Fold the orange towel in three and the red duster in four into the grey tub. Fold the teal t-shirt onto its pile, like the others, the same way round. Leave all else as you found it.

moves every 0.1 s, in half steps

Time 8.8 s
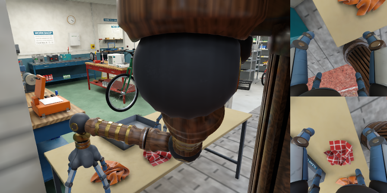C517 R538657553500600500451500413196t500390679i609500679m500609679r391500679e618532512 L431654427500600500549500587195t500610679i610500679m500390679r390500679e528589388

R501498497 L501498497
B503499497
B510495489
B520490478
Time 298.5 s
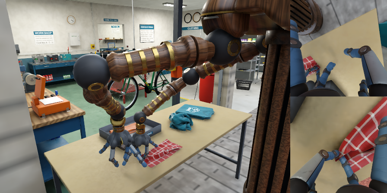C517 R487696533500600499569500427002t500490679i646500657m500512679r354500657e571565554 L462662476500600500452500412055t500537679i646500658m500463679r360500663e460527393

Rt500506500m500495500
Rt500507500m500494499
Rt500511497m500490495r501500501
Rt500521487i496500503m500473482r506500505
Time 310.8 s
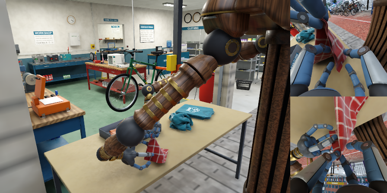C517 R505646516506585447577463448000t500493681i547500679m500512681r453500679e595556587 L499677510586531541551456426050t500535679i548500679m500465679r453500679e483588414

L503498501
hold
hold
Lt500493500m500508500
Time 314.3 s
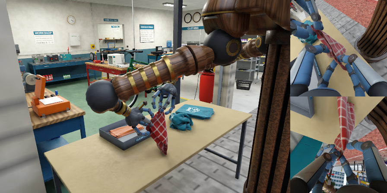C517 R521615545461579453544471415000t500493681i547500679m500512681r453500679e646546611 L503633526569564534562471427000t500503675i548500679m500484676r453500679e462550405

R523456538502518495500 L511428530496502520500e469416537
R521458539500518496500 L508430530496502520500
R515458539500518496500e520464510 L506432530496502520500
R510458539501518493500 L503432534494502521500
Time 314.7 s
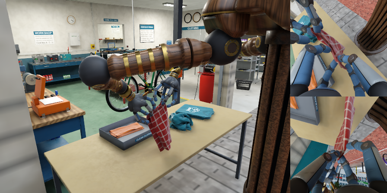C517 R524606555457581460530470409000t500493681i547500679m500512681r453500679e653538614 L504618533558576530565479427000t500503675i548500679m500484676r453500679e456530413

R507458541500516491500 L499432538495504522500
R502460546499514489500 L496432542497504521500e491412564
R495462549499514489500 L493436544496502520500
R491466549499514489500 L488440544494502521500
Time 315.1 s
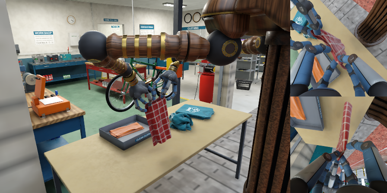C517 R524597565459584464517468407000t500493681i547500679m500512681r453500679e654530615 L502604543546585526566487426000t500503675i548500679m500484676r453500679e454510426

R485472547499514489500e477468503 L484450544495502522500
R481480547500512491500e471474501 L478460546496502520500
R475484548501508493500e469480500 L472470547496502515500
R468488549502506495500 L468476549497502513500
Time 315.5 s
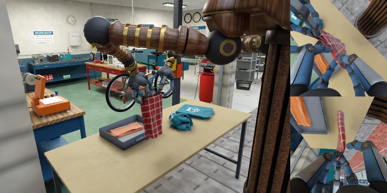C517 R518593576462586466507466406000t500494681i547500679m500513681r453500679e649524616 L496597554534591522566493425000t500503675i548500679m500484676r453500679e456498439

R465490555502506495500 L463480552499500512500
R461492557502506495500 L459484553499500512500e512492561
R462494554502506495500 L458488552499500512500e513494558
R464496549 L462492545499500512500e512500552
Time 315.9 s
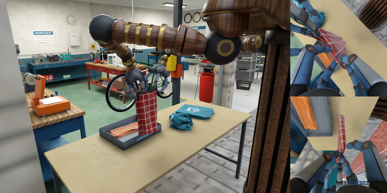C517 R510592588464588468502466406000t500494681i547500679m500513681r453500679e641523615 L487594566527594521566498425000t500503675i548500679m500484676r453500679e459495450

R470498539503504496500 L468496536498500510500e510506544
R479498526 L476496523e509506536
R490498512 L487500509499500503500e504512522
L495500498e502510513
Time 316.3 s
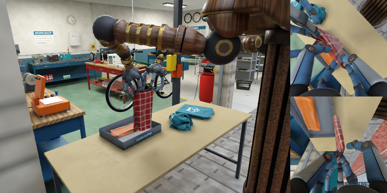C517 R505592594465588469500466406000t500494681i547500679m500513681r453500679e635522614 L483593572524595520566499425000t500503675i547500679m500484676r453500679e460495457

L499500494501500502500
hold
hold
hold
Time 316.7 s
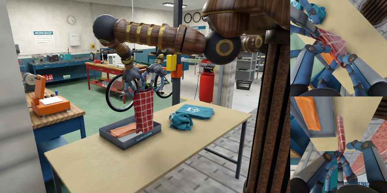C517 R505592593465588469500467406000t500494681i547500679m500513681r453500679e635522614 L483593571523595520566500425000t500503675i547500679m500484676r453500679e461494457

hold
hold
hold
hold
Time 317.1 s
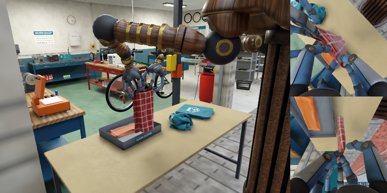C517 R505592593465588469500467406000t500494681i547500679m500513681r453500679e635522614 L483593572523595520566500425000t500503675i547500679m500484676r453500679e461494457

hold
hold
hold
hold
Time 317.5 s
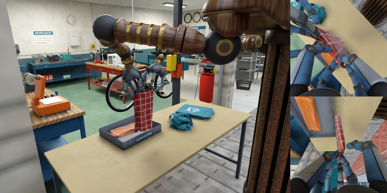C517 R505592593465588469500467406000t500494681i547500679m500513681r453500679e635522614 L483593572523595520566500425000t500503675i547500679m500484676r453500679e461494457

hold
hold
hold
hold
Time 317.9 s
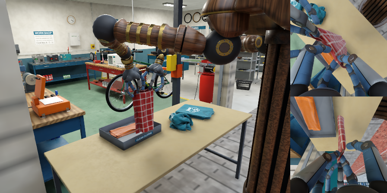C517 R505592593465588469500467406000t500494681i547500679m500513681r453500679e635522614 L483593572523595520566500425000t500503675i547500679m500484676r453500679e461494457

hold
hold
hold
hold
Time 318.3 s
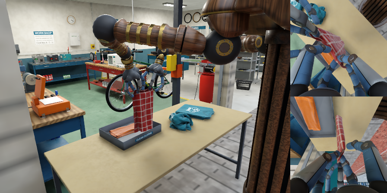C517 R505592593465588469500467406000t500494681i547500679m500513681r453500679e635522614 L483593572523595520566500425000t500503675i547500679m500484676r453500679e461494457

hold
hold
hold
hold
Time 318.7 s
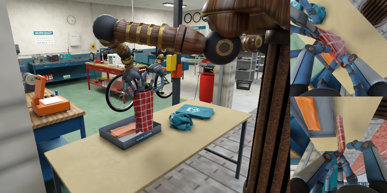C517 R505592593465588469500467406000t500494681i547500679m500513681r453500679e635522614 L483593572523595520566500425000t500503675i547500679m500484676r453500679e461494457

hold
hold
hold
hold
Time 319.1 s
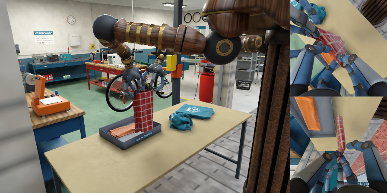C517 R505592593465588469500467406000t500494681i547500679m500513681r453500679e635522614 L483593572523595520566500425000t500503675i547500679m500484676r453500679e461494457

hold
hold
hold
hold
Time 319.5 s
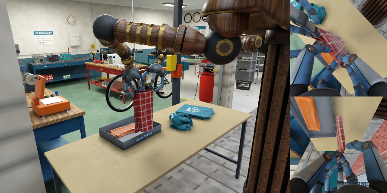C517 R505592593465588469500467406000t500494681i547500679m500513681r453500679e635522614 L483593572523595520566500425000t500503675i547500679m500484676r453500679e461494457

hold
hold
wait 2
B502500500
B509500500
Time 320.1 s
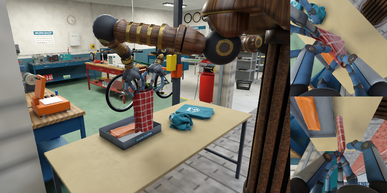C517 R505592593464588469500467406000t500494681i547500679m500513681r453500679e635522614 L483593572523595520566500425000t500503675i547500679m500484676r453500679e460494457

B517499501
B524499501
B529499500
B533499500
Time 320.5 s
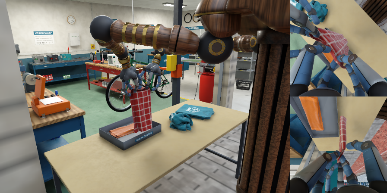C517 R499592601464588469500467406000t500494681i547500679m500513681r453500679e628522622 L476593579523595521566500425000t500503675i547500679m500484676r453500679e454495465

B534499501
B533499501
B531498501
B527499501
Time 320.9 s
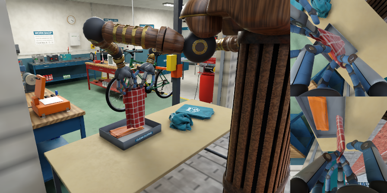C517 R489592612465588469500467406000t500494681i547500679m500513681r453500679e619522633 L466593590523595520566500425000t500503675i547500679m500484676r453500679e445494475

B522499500
B515499500
B508500500
hold
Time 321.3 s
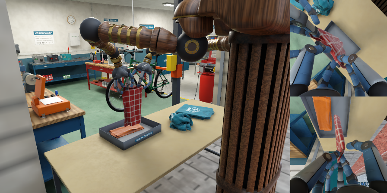C517 R484592618465588469500467406000t500494681i547500679m500513681r453500679e614522639 L462593596523595520566500425000t500503675i547500679m500484676r453500679e440494481

hold
hold
hold
hold
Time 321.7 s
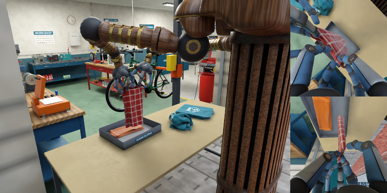C517 R485591617465588469500467406000t500494681i547500679m500513681r453500679e614522639 L462592595523595521566500425000t500503675i547500679m500484676r453500679e440494481

hold
hold
hold
hold
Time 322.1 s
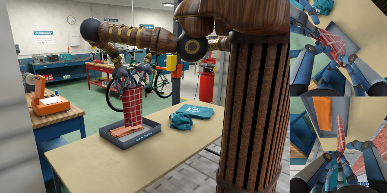C517 R484592618465588469500467406000t500494681i547500679m500513681r453500679e614522639 L462593596523595520566500425000t500503675i547500679m500484676r453500679e440494481

R503498496500500500500 L503498496
hold
L501500497
hold
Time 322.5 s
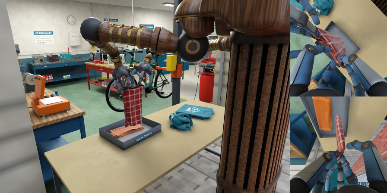C517 R484592618465588469500466406000t500494681i547500679m500513681r453500679e614522639 L462593596523595520566500425000t500503675i547500679m500484676r453500679e440494481

R504498498
hold
hold
hold
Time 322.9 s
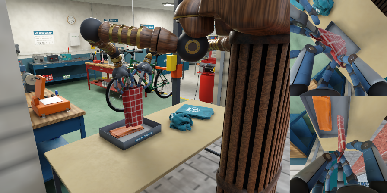C517 R484592618465588469500467406000t500494681i547500679m500513681r453500679e614522639 L462593596523595520566500425000t500503675i547500679m500484676r453500679e440494481

hold
hold
hold
hold
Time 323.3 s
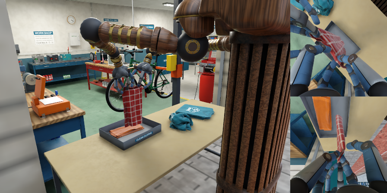C517 R484592618465588469500467406000t500494681i547500679m500513681r453500679e614522639 L462593596523595520566500425000t500503675i547500679m500484676r453500679e440494481

hold
hold
hold
hold
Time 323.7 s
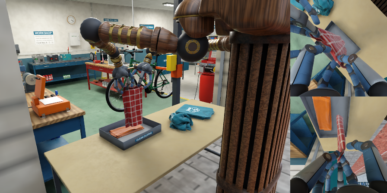C517 R484592618465588469500467406000t500494681i547500679m500513681r453500679e614522639 L462593596523595520566500425000t500503675i547500679m500484676r453500679e440494481

hold
hold
hold
hold
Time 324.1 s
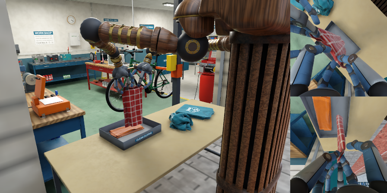C517 R484592618465588469500467406000t500494681i547500679m500513681r453500679e614522639 L462593596523595520566500425000t500503675i547500679m500484676r453500679e440494481

hold
hold
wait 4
R502502499 L501502497
R502514499e490520498 L501514497e502524508
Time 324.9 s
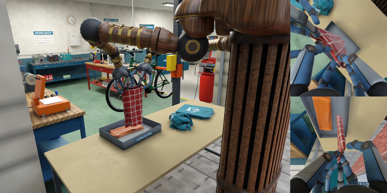C517 R484592618465588469500467406000t500494681i547500679m500513681r453500679e614522639 L462594596523595520566500425000t500503675i547500679m500484676r453500679e440495481

R504530498e492536497 L501530497e502540508
R504544498e492548497 L502542499e500552509
R502544499e492546497 L502542499e500550509
R502542499e492546497 L501542497e500550509
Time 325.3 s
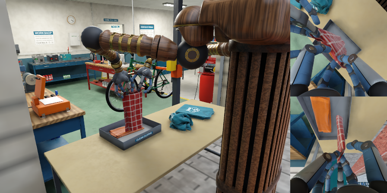C517 R484602618465588469500466406000t500494681i547500679m500513681r453500679e614531639 L462604596523595520566500425000t500503675i547500679m500484676r453500679e440503481

R504534498e492540497 L503534496e501544506
R504530498e493538499 L503530496e502542508
R504526498e493536499 L501526497e504540507
R504514498e493526499 L501516497e502532508
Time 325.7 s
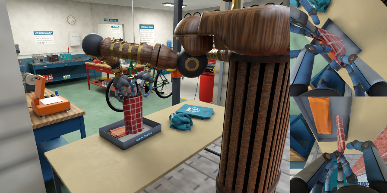C517 R484609617465588469500466406000t500494681i547500679m500513681r453500679e614539639 L462611596523595520566500425000t500503675i547500679m500484676r453500679e440511481

hold
L501496497
hold
hold
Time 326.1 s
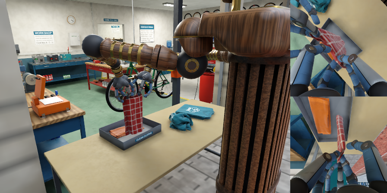C517 R484609617465588469500467406000t500494681i547500679m500513681r453500679e614539639 L462610596523595520566500425000t500503675i547500679m500484676r453500679e440512481

R502500499
hold
hold
hold
R495498509500498500500 L496498506
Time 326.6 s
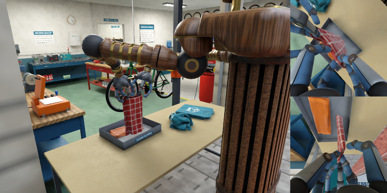C517 R484609617465588469500466406000t500494681i547500679m500513681r453500679e614539639 L462610596523595520566500425000t500503675i547500679m500484676r453500679e440512481

R488498521 L489498514500498500500
R478500533502496499500 L480500523500496500500
R472502538502496499500e452502488 L475500530501496502500
R470502539500496500500 L471500532501494502500
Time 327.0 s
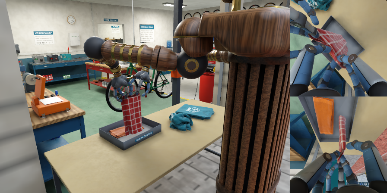C517 R479609624466588468503466406000t500494681i547500679m500513681r453500679e608540637 L458611601523595521568500427000t500503675i547500679m500484676r453500679e441515485

R468502540502496499500 L469498533e511516537
R467504541502496499500 L467502536500496500500e514524547
R465508542 L464506536e515530548
R475518530 L473516527
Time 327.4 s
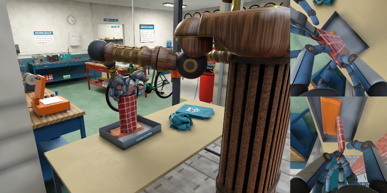C517 R471611633467588466505466406000t500494681i547500679m500513681r453500679e597542634 L451612609523595521570499429000t500503675i548500679m500484676r453500679e443518493

R489526514 L486524512
R507536496 L504536494
R521542483 L517544480
R528544475e520522504 L523544473e494520492
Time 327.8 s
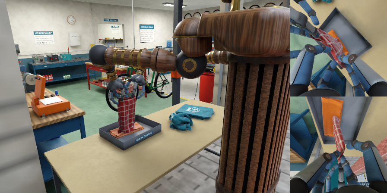C517 R471619634467588467505466406000t500494681i547500678m500513681r453500679e597547633 L450620610523595521570499429000t500503675i548500679m500484676r453500679e443523493

R530540474 L524540472501500502500e496516493
R531538476 L526536472e496518491
R530540474 L526538472e496516493
R530540474 L526538472
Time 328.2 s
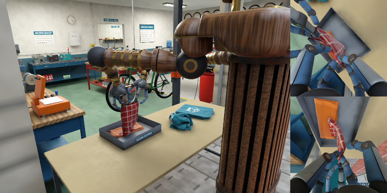C517 R477628628467588467505467406000t500494681i547500678m500513681r453500679e603550635 L456629604522595522570500429000t500503675i548500679m500484676r453500679e442525490

R529538472500502500500 L526538472
R530538474 L526538472
R530538474499502498500 L525536470
R529540472 L527538469498500501500
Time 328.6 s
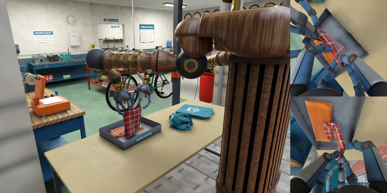C517 R482637622466588467504466406000t500494681i547500679m500513681r453500679e609555635 L461637599522595522570500429000t500503675i548500679m500484676r453500679e441528487

R529538472499502498500e517520498 L528538471e499512503
R530538474e515516499 L526538472
R530538474 L526536472
R531538472499502498500 L527538469
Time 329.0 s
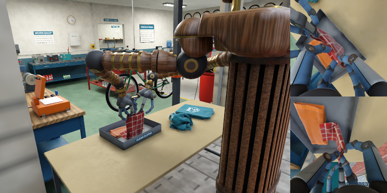C517 R488645617467588467503466406000t500494681i547500678m500513681r453500679e614560635 L467646593522595521570500429000t500503675i548500679m500484676r453500679e440530486

R529536472 L525536470499500503500
R528534475 L524532472
R525532479500502500500e510514497 L523528475
R521524483e506506499 L517524480
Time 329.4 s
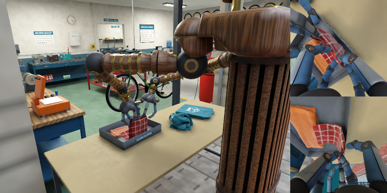C517 R493653611466588467501465406000t500494681i547500679m500513681r453500679e618564635 L472654587521596521570500429000t500503675i548500679m500484676r453500679e440532485

R516516488e501510497 L513516485
R510506493501500497500 L508508489
hold
hold
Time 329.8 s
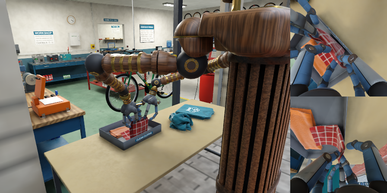C517 R495655610467588467500465406000t500494681i547500678m500513681r453500679e619564635 L474656586521596521570500429000t500503675i548500679m500484676r453500679e440533484

hold
hold
hold
hold
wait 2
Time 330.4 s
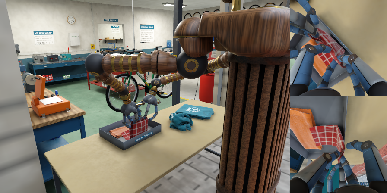C517 R495655610467588467500465406000t500494681i547500679m500513681r453500679e619564635 L474656586521596521570500428000t500503675i548500679m500484676r453500679e440533484

R504490498 L502488495
R506480495 L503478492e499486503
R508470494501500502500 L503468492
R506462495 L503460492
